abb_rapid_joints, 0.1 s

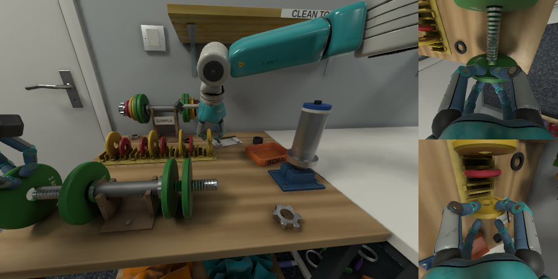R joints 82 37 -81 86 -119 74 -53, 583 -130 88, 43 -7 -90, 51 -80 31, 38, tips 0 -26 123, 26 0 123, 0 26 123, -25 0 123. L joints 61 68 -64 128 -117 78 -70, 429 251 102, 34 -4 -94, -77 -59 -25, 14, tips 0 14 121, 14 0 121, 0 -14 122, -14 0 121. Torso joints 427. Base. Head -14 24. Camera 167 -22 254, 89 -22 -40, -25 -97 0
T_ROB_R: MoveAbsJ [81.7,36.5,-81.0,86.3,-119.1,73.7,-53.2], vmax, fine, tool0;
T_ROB_R: g_MoveTo 38.3;
T_ROB_R: Set_thumb [0.0,-25.6,122.8];
T_ROB_R: Set_index [25.9,0.0,123.2];
T_ROB_R: Set_middle [0.0,26.1,123.3];
T_ROB_R: Set_ring [-25.4,0.0,122.6];
T_ROB_L: MoveAbsJ [61.2,68.4,-63.6,127.9,-116.6,78.1,-69.9], vmax, fine, tool0;
T_ROB_L: g_MoveTo 14.4;
T_ROB_L: Set_thumb [0.0,13.5,121.0];
T_ROB_L: Set_index [13.8,0.0,121.4];
T_ROB_L: Set_middle [0.0,-14.3,121.9];
T_ROB_L: Set_ring [-14.0,0.0,121.3];
Set_torso [426.5];
Set_base [0.0,0.0,0.0];
Set_head [-14.2,23.8];

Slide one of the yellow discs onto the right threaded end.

T_ROB_R: MoveAbsJ [81.3,36.3,-81.2,85.7,-119.4,73.2,-53.3], vmax, fine, tool0;
T_ROB_R: g_MoveTo 38.4;
T_ROB_R: Set_thumb [0.0,-26.1,123.6];
T_ROB_R: Set_index [25.7,0.0,122.8];
T_ROB_R: Set_middle [0.0,26.0,123.4];
T_ROB_R: Set_ring [-26.3,0.0,122.9];
T_ROB_L: MoveAbsJ [61.6,67.9,-63.5,128.4,-116.7,78.7,-69.1], vmax, fine, tool0;
T_ROB_L: g_MoveTo 0.2;
T_ROB_L: Set_thumb [0.0,-4.1,109.4];
T_ROB_L: Set_index [-12.1,0.0,103.4];
T_ROB_L: Set_middle [1.0,14.7,100.9];
T_ROB_L: Set_ring [11.8,0.0,103.4];
